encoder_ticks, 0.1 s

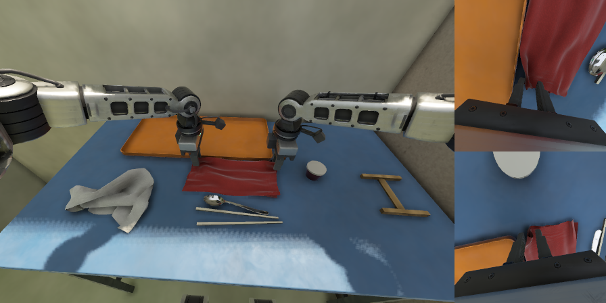R joints 88 30 -104 84 90 -74 -35, 496 -141 41, 0 0 -100, -100 1 0, 22. L joints 89 26 -106 81 -88 73 -37, 502 122 41, 0 -1 -100, -100 2 0, 24. Torso joints 389. Base. Camera 122 4 464, 70 3 -71, 4 -100 0
3047,2390,861,3004,3069,1201,1649,22,3059,2349,841,2971,1046,2879,1631,24,389,0,0,2048

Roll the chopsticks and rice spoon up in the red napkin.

3081,2457,848,3134,3064,1194,1710,22,3078,2358,852,3060,1050,2886,1677,24,391,0,0,2048
